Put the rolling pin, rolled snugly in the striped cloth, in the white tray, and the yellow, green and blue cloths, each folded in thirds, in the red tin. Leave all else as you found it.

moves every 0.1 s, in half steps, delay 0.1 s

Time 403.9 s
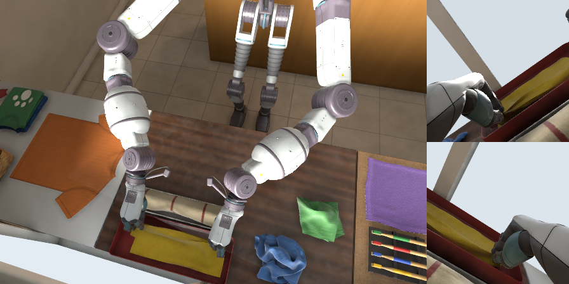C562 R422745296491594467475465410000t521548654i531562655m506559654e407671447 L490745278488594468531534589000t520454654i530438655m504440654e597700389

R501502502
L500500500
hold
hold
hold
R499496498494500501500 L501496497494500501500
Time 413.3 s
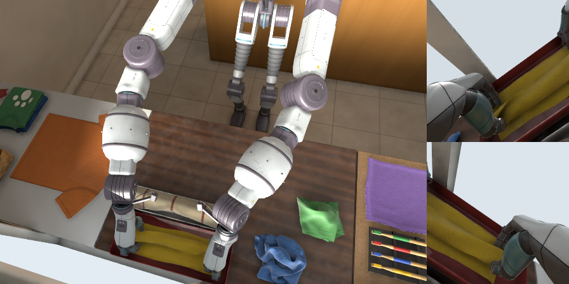C562 R421750286500600500479500402036t521530653i530586655m506587655e436669423 L489751270500600500532500595035t521470653i530414655m506414654e566682385

hold
hold
hold
Rt500504500i500496500m500495500 Lt500496500i500503500m500503500
Rt500506500i500494500m500494500 Lt500494500i500505500m500505500
Rm500494500
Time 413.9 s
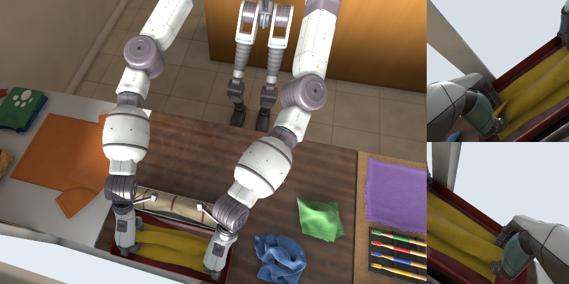C562 R421750286500600500479500402034t521531653i530585655m506586655e436669423 L488751270500600500532500595034t521469653i530414655m506414654e566682385

Rt500504500i500494500m500494499 Lt500496500i500505500m500505500
Rt500503500i500494500m500494499 Lt500496500i500505500m500505500
Rt500503500i500494500m500494500 Li500505500m500505500
Rt500504500i500494500m500495500 Lt500496500i500505500m500505500
Rt500504500i500494500m500495500 Lt500496500i500505500m500505500
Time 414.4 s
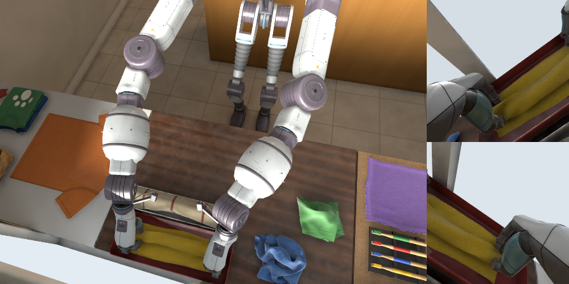C562 R421750286500600500479500402017t521538653i530575655m506575655e436669423 L488751270500600500532500595018t522462653i530423655m506423654e566682385

Rt500504500i500494500m500495500 Lt500496500i500506500m500505500
R500502500t500504500i500494500m500495500 Lt500496500i500506500m500505500
Rt500505500i500493500m500495500 Lt500496500i500506500m500505500
Rt500505500i500493499m500495500 Lt500495500i500507499m500505500
Rt500505500i500493499m500495500 Lt500494500i500509499m500505500
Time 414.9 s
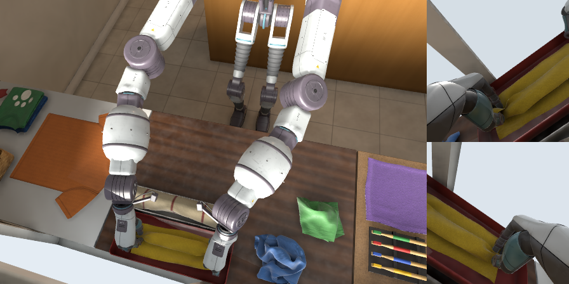C562 R421750286500600500479500402004t522543653i530567656m506568655e436669423 L488751270500600500532500595008t522458654i530428656m506430655e566682385

R500500500t500506500m500494500 Lt500498499i500504499m500505500
Rt500508498i499493498m500497499 Lm500506500
Rt502520494i499486495m501493497 Lt501494499i500507498m500501500
Rt503531488i498480491m501490494 L500502500t502483496i499514496m500502498
Rt504534486i498477490m501489494 Lt503473491i499520492m501505496
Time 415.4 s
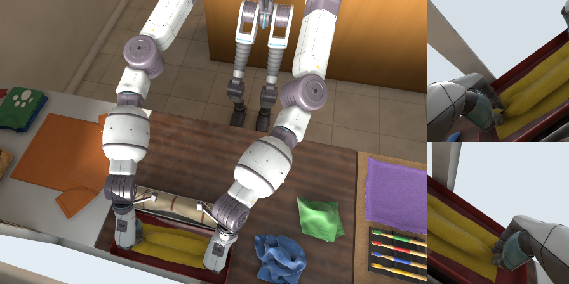C562 R421750286500600500479500402000t521544654i530564655m506564655e436669423 L488750270500600500532500595005t521459654i530430656m506437655e566682385

Lt505466486i498526489m501508495
Ri494481491 Lm501509495
hold
R501502502 L500502500t504469487i494520491
L501502502
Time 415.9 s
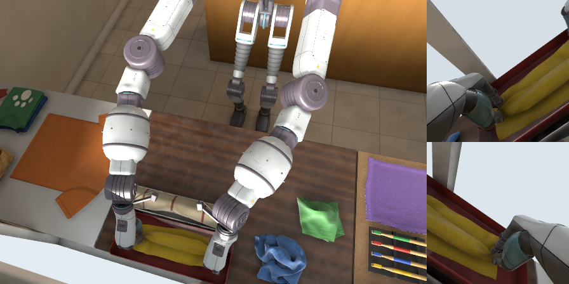C562 R421750286500600500479500402000t520545654i532561655m505562654e435669423 L488750270500600500532500595000t521455653i536436655m506433655e566682385

R499502503
R499502503
R499502503 L501502502
R499502503e492492502 L501500502
Re492492502 Le508496498
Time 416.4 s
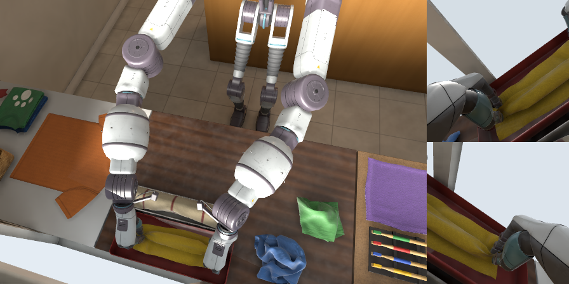C562 R421750287500600500479500402000t520545654i532561655m505562654e434669424 L488750271500600500532500595000t520454653i532434655m506434655e567683385

R501500502
R501500502 L500500500
hold
hold
L500500500
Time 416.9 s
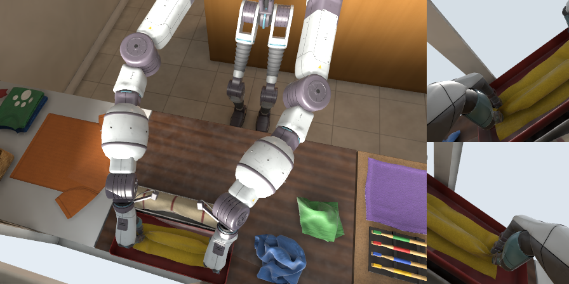C562 R421750288500600500479500402000t520545654i532561655m505562654e433668424 L489750271500600500532500595000t520454653i532434655m506434655e569682385

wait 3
R500492500497500499500 L500492500498500501500
R500484500494500501500 L499486498495500503500
R500476500490500503500 L501478497490500503500
R500474500488500503500 L499474498489500504500
R499472498486500504500 L499472498487500505500
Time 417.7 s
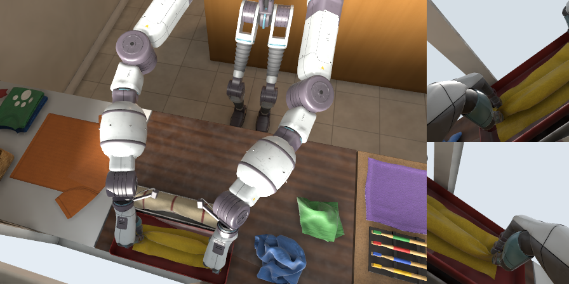C562 R421748287499600497479497402000t520545654i532561655m505561654e429666426 L488748270499600497532503595000t520454653i532434655m506434655e572683384

R496472498483502503500 L500474496484500505500
R498472497480502505500 L500476493481502507500
R497474495475502505500 L498472492475502510500
R497472495472502507500 L497470490471502510500
R499474494467502507500 L497470490469502511500
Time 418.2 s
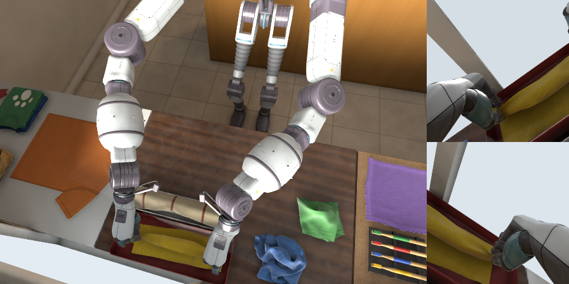C562 R421739285495597478478478405000t520545654i532561655m505561654e418662434 L488740268493598479532522592000t520454653i532434655m506434655e585688384

R499474494467502507500e470520531 L498474492468502512500e541524507
R499478494467502507500e476534530 L499474491468502512500
R498474492470502508500e483546531 L499476494469502511500
R499480494470502508500e487560530 L499476494471500510500
R498476492470502508500 L497476495471500510500
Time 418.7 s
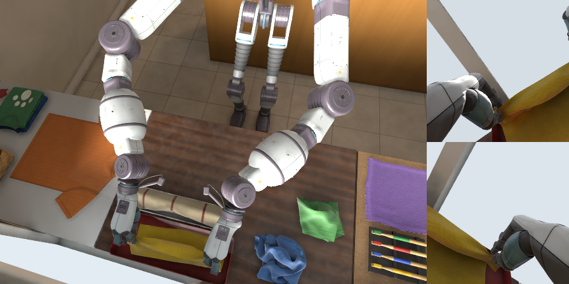C562 R420732283488588454478452415000t520545654i532561655m505561654e412671442 L487732265484588454529548582000t520454653i532434655m506434655e593695386

R497480495470502508500 L497478495471500510500
R495480496473502506500 L500482496475500510500
R496488498480502505500 L500486496481500507500
R496492498488502503500 L501492497489500504500
L499498498
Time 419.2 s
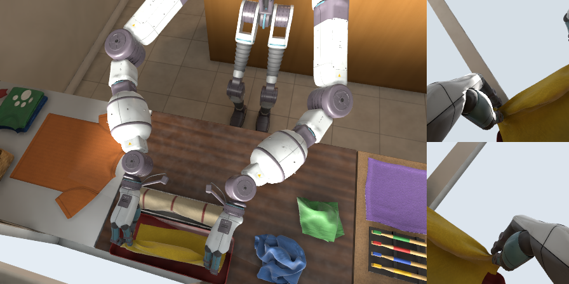C562 R420727281483576437480435427000t520545654i532561655m505561654e412682446 L486727263478576439525565572000t520454653i532434655m506434655e594702390

hold
R500502500
hold
hold
hold
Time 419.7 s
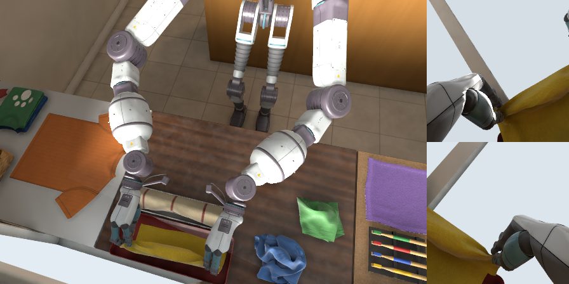C562 R420726281483575436480433428000t520545654i532561655m505561654e412683446 L486727263477575437525567570000t520454653i532434655m506434655e594703390

R500482504504500500500 L501482502503500498500
R501462506511498498500 L503462505510500497500
R502440511514496496500e471418498 L504440507513500495500
R504436514516494495500 L504436511518500494500
R504428514519494496500 L504430511519500493500e518436471
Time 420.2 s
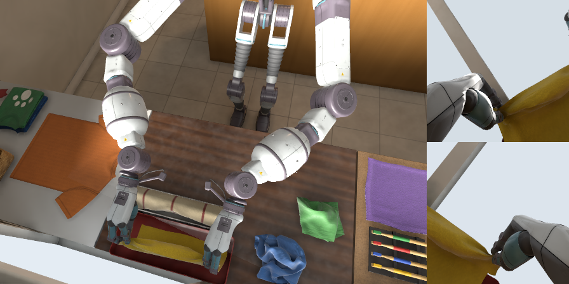C562 R420719283485579440480439424000t520545654i532561655m505561654e409675446 L487719264480579442526561574000t520454653i532434655m506434655e596698388

R504430514520494495500 L504428511519500493500e514436471
R506426515520496495500 L505426513518500494500e513438474
R506424518519498493500 L506424515518500494500
R510418522519500496500 L508420518518500494500
R509414523519500496500e493416504 L509414520518500494500
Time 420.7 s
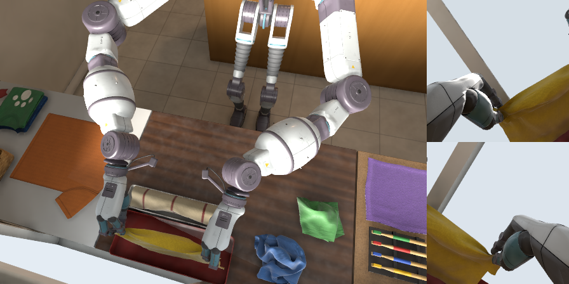C562 R422699288490588454481453414000t520545654i532561655m505561654e403649447 L488700269484588456529547583000t520454653i532434655m506434655e599681381

R512416525519500496500e496418505 L512416525518500494500
R513424530518500494500 L514424529517500493500t505469488
R519446537516500495500 L518446536515500494500
R522464543516500495500 L521466544516500495500
R532480555517500497500e485468522 L530480556516500495500i497522490
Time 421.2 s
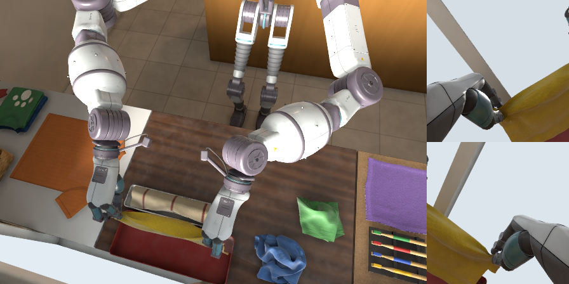C562 R426683297493594467479466408000t520545654i532561655m505561654e401635450 L493684278488594468532534589000t520454653i532434655m506433655e603671378

R543486570514500496500e478472534 L540486569513500495500e552494502
R550490587514500496500e471476542 L552490586513498495500e568498507
R558490596514500496500e470480545 L556490597514500496500e573500511
R561492601514500496500e472482544 L560494604514500496500e575506514
R561496601514498496500e476484542 L561496601513500495500e572504516
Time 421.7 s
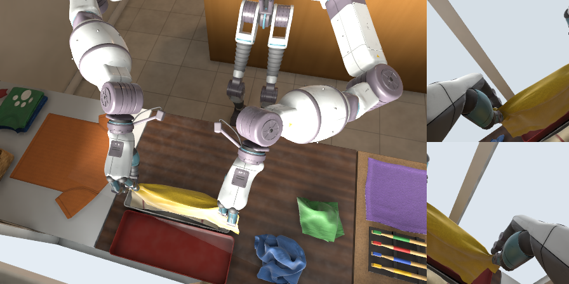C562 R437681316495597477479476405000t520545654i532561655m505561654e396630457 L503681297492597478533524591000t519454653i530434655m506433655e615671379

R559500598515498498500e480486537 L559500598515500494500e565504516
R557504594515500498500e484488532 L555504595516500495500e560502516
R558510593516500495500e485490527 L555512595516500495500e560506521
R559514595516500495500e487492526 L558518596516500495500e561506522
R560520597514500496500e490496522 L559524598515500494500e563508526
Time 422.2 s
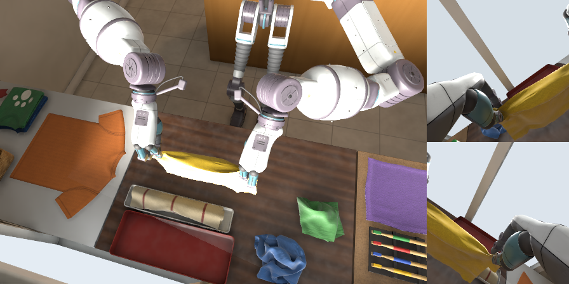C562 R452682341497599487479487403000t520546654i532561655m505561654e390627467 L518682322495599488533513593000t519454653i530434655m506434655e633672384

R560528597514500496500e490500519 L559534598515500494500e560512528
R557528592514500496500e493500516 L554534594513500495500e559512531
R554530589514500496500e494500513 L552536590514500496500e557514532
R547530586514500496500e494502510 L547536586514498496500e548512528
R543530582514500496500e494504510 L541534583514498496500e540510525
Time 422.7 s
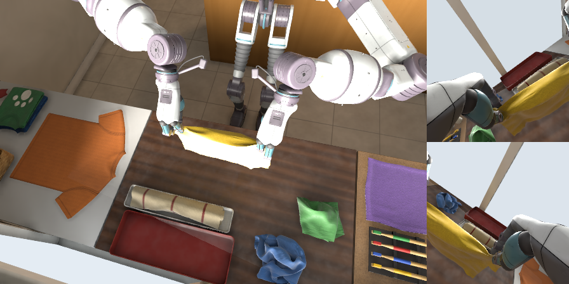C562 R466688365500600498479498402000t520546654i532561655m505561654e388627473 L533690346499600498534502594000t519454653i530434655m506434655e648675392

R535526577512500497500e494504510 L532530579513500495500e535506521
R530526573512500497500e493502511 L527528575511500496500
R528526572512500497500 L524528574511500496500
R526526568511500498500 L524526569511500496500
R523524563510500497500 L521526564511500496500
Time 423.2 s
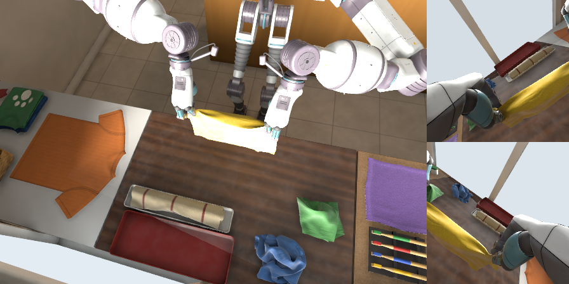C562 R475695386502600508479509403000t520546654i532561655m505561654e385628477 L541698367503600508533491594000t519454653i530434655m506434655e659678398

R519526554510500497500 L518526555510500497500
R513524539508500498500 L512524537508500498500
R509526523506500499500e502504496 L507526524506500499500
R503526510504500500500e502502496 L504526511506500499500e506504506
R503526505504500500500 L501526506
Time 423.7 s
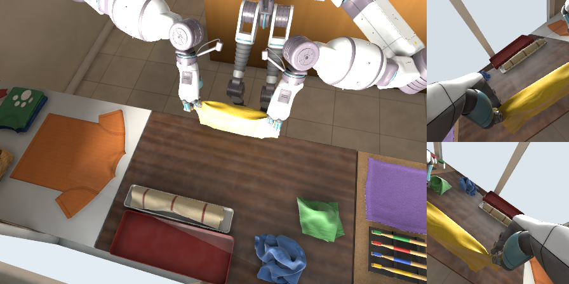C562 R478702396503599514479514403000t520546654i532561655m505561654e385631478 L545704377505599514533485593000t519454653i530434655m506434655e662681401

R501522502 L501522502502500499500
R499528503 L501528502
R496526493 L498524492
R494526482498500501500 L495524480498500501500
R491524468494500501500 L491526468495500503500
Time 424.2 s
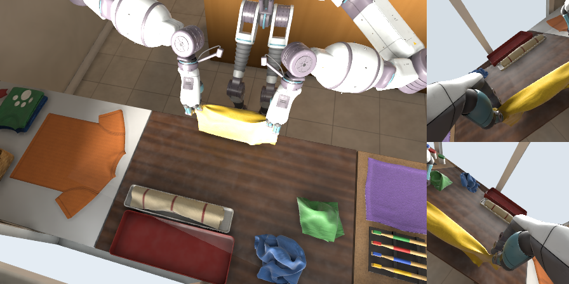C562 R478707395503599515479515403000t520546654i532561655m505561654e385633477 L544709376505599515533484593000t519454653i530434655m506434655e663682402

R489526460492500502500 L491528461492500502500
R488530456492500502500e504512486 L489530458492500502500
R488534456494500501500e508512482 L488534456494500501500
R487540454494500501500e508516482 L487540454495500503500
R486544452493500500500e507522484 L486544452493500504500
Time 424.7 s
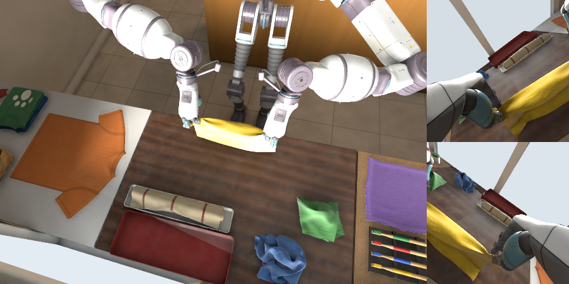C562 R475716384502600510479510403000t520546654i532561655m505561654e387637472 L541718365503599510533490594000t519454653i530434655m506434655e661686403

R484548449491500501500 L487550450492500502500
R484550449492500502500 L486552448492500502500
R484552449494500501500 L486552448
R484550449494500501500 L487548450495500503500
R487548450e512522477 L486546452495500503500e487514498
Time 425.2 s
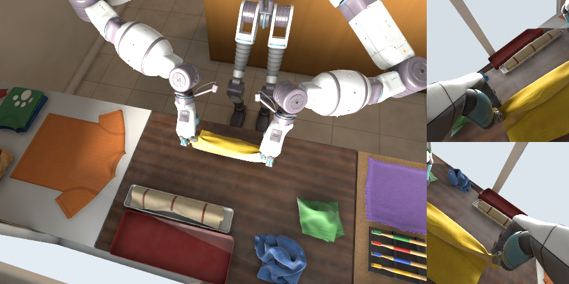C562 R471727372501600505479505402000t520546654i532561655m505561654e389643468 L538730353502600506534494594000t519454653i530434655m506434655e658690404

R486548452496500500500e514520476 L487544454495500503500
R485548451496500500500e516522475 L488542451
R486548452496500500500e517524474 L488542451496500500500
R487546454 L486540452496500500500
R488542459496500500500 L489538458
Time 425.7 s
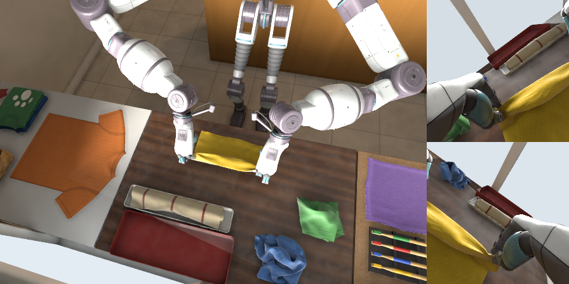C562 R468739359501600502479502402000t520546654i532561655m505561654e392648462 L535740341501600502534497594000t519454653i530434655m506434655e654694402

R490536467 L492530466497500502500
R492526474497502502500 L494522473
R495512484 L496512486
R500506496
hold
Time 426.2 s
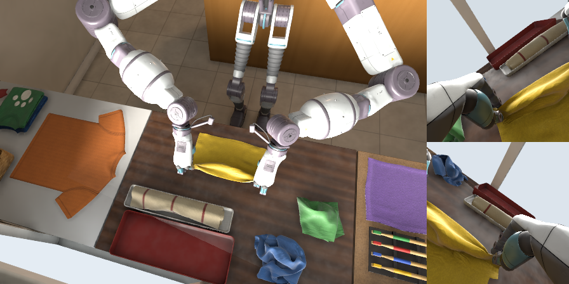C562 R466746352500600501478501402000t520546654i532561655m505561654e395653458 L533746334500600501534499594000t519454653i530434655m506434655e650697402

hold
hold
hold
Rm501492496 Lt505470488i498521491
Rt503518493i497493497m501503499 Lt504483493i499509495m500501497
R499500498t502492499i499517501m500518501 L499500498t501508499i497484501m499482500
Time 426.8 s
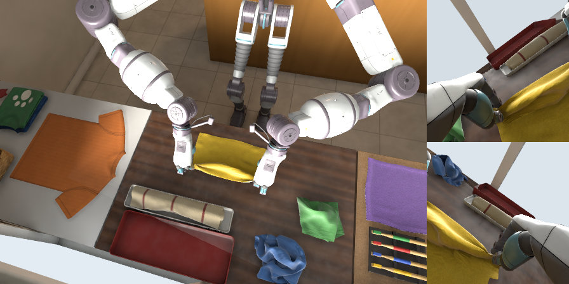C562 R466746353500600500478500402000t520546654i532562655m505561654e395653458 L533746334500600501534499594000t521455654i537436655m506433655e650697402

Rt501474500i499532501m500532503 Lt500527500i495469501m499476500
Rt502468501i499531500m500527501 Lt501532501i498473500m500472500
Rt500478500i499520499m500517499 Lt500522501i499480499m500483500
Ri499510499m500510499 Lt500508500
Rt500499500m500506500 Lt500501500
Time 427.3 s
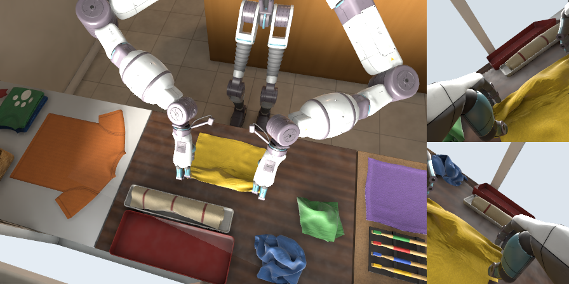C562 R466746352500600500478500402054t521519654i530594655m506593655e395653458 L532746333500600501534499594056t521481654i530406655m506403655e650697402

Ri500502500 Li500499500
hold
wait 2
R499498498 L501500497
hold
R501498497 L499498498
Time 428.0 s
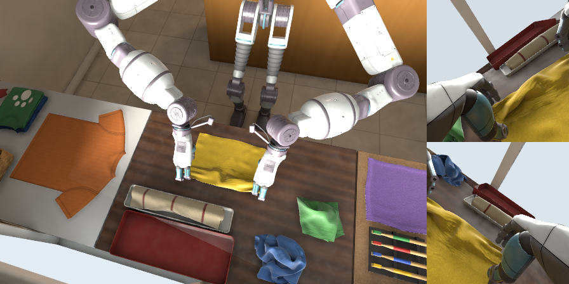C562 R466746352500600500478500402060t521518654i530598655m506598655e395653458 L533746333500600501534499594060t521482653i530402655m506402655e650697402

R501496497 L499494498
R499486498 L500486500
R498468501e494478506 L502468499500498500500
R502452503e494470506 L501452502
R502448503e494470506 L502448503500498500500
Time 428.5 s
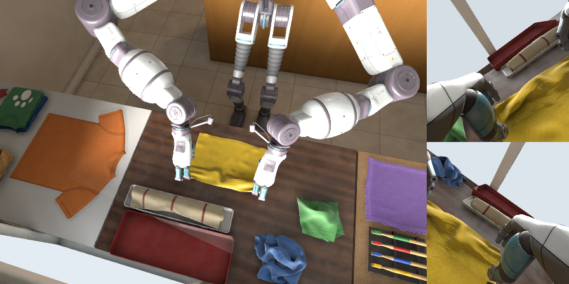C562 R466743352500600500478500402060t521518654i530598655m506598655e395652458 L533744333500600501533499594060t521482653i530402655m506402655e650696401

R504458507e493478508 L506458506500498500500
R505476520e493490511 L511476519500496500500
R511488535e488494519 L516488535
R517502562500502500500e484502525 L523502560500496500500
R524500578500504500500e484502528 L530498575
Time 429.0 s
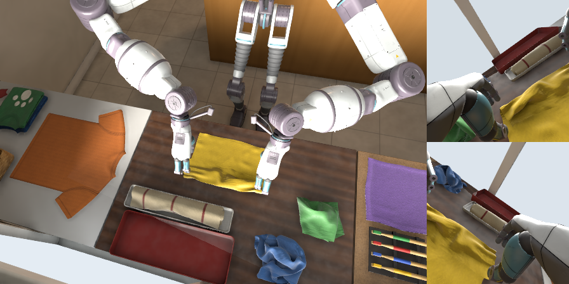C562 R467735356500600500478500402060t521518654i530598655m506598655e393647461 L535735337500600500531500595060t521482653i530402655m506402655e652693401

R527500586e483504531 L532498583500496500500
R525500583502504499500e485504527 L531500581
R522508575 L526508573502498499500
R520516567 L524516565e532498523
R519526561501502502500 L521526560502498499500e527500523
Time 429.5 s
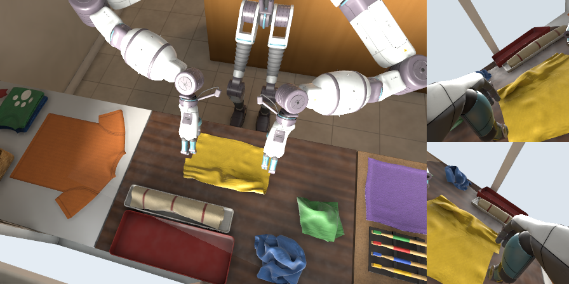C562 R473735377501600500475500403060t521518654i530598655m506598655e388649469 L543736358499600500528501596060t521482653i530402655m506402655e665694410

R516536560 L521534557
R517542557 L520542555
R514540552502502499500 L519538549
R513534543e499518505 L514534540502498499500
R509528532 L509526532
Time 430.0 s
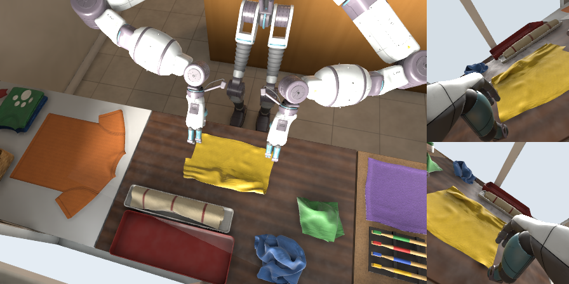C562 R477743390500600500474500404060t521518654i530598655m506598655e387655472 L547743370500600500527500596060t521482653i530402655m506402655e670695415

R507516517 L506516518
R501506506
R500500500
hold
hold
R498494480502500499500 L484494484502500499500
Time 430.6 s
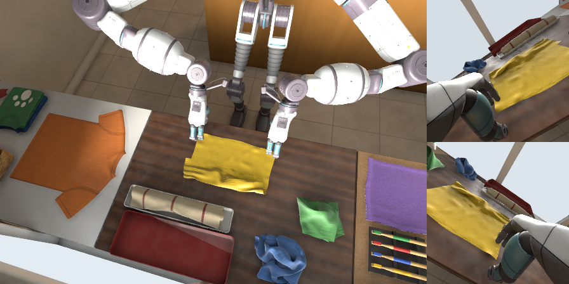C562 R478747395500600500473500404060t521518654i530598655m506598655e387657472 L549747374500600501527499596060t521482653i530402655m506402655e671697418

R495486459504500500500 L468488465504500500500e463502468
R490482439508500498500 L451482447508500498500e443502454
R489482433510500497500 L447484440510500497500e437502451
R492484433510500497500 L446484443510500497500
R493488440508500498500 L451490447508500498500
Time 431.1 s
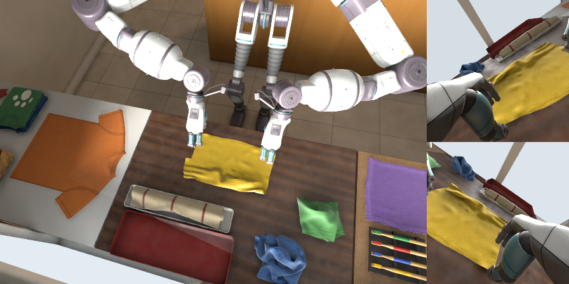C562 R477744385502600505473505404060t521518654i530598655m506598655e389653468 L541744366502600505527495596060t521482653i530402655m506402655e662697410

R495496447506500499500e515488470 L457496453506500499500
R496508454506500499500e517492469 L464508458506500499500
R497516463506500499500 L470516464506500499500
R498520469505500497500 L476520470506500499500
R498520480 L485520481
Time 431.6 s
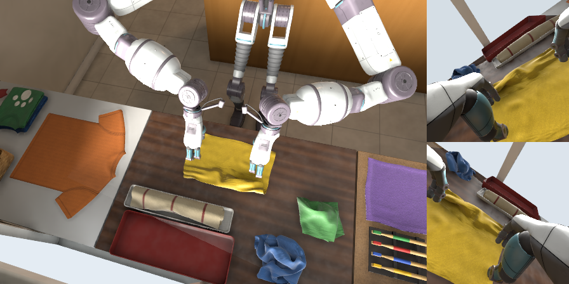C562 R476744372503599512474513404060t521518654i530598655m506598655e394651460 L530744355504599513527487596060t521482653i530402655m506402655e648699402

R498520492 L494518490
R500518500500500500500 L499518498
R500516500 L502516499
R502512499 L500512500
R501508502 L503508501
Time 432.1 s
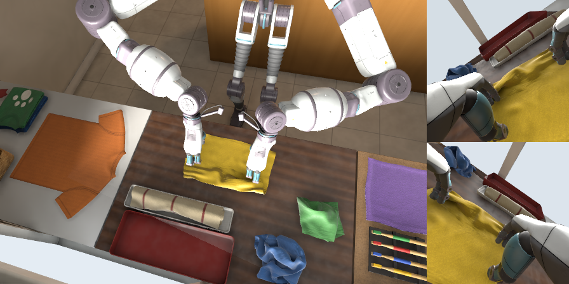C562 R476749370504599514474514405060t521518654i530598655m506598655e395654458 L528749352504599514526485595060t521482653i530402655m506402655e645701402

R505502504 L506502506
R508500507 L510502510e514492504
R512500509 L512498514
R513500511 L513500515
R513502511 L513502515
